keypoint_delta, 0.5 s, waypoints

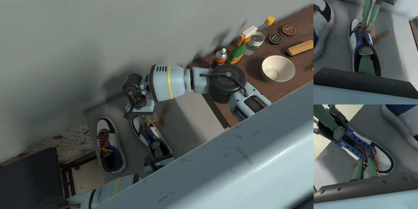R -125 661 149, 7 88 -47, -99 12 7, 13. L -70 651 31, -20 73 66, 95 -2 31, 0. Base. Camera 744, -11 94 33, 99 11 0

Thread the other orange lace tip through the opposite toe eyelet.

R500490504500498493491499497 L500500500 B500500500
